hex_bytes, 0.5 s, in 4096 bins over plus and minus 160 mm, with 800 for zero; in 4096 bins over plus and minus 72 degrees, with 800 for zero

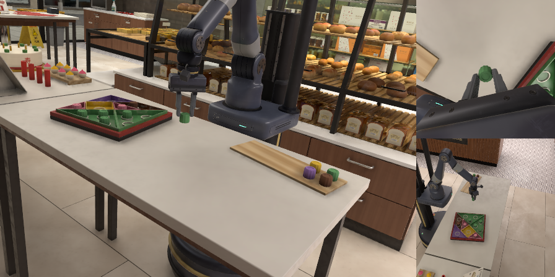R -36 347 1099, 1 100 1, -97 2 -23, 32. Base. Camera 1269, 4 36 93, 99 -11 0

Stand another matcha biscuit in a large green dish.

508D328047FE804800C20800800800
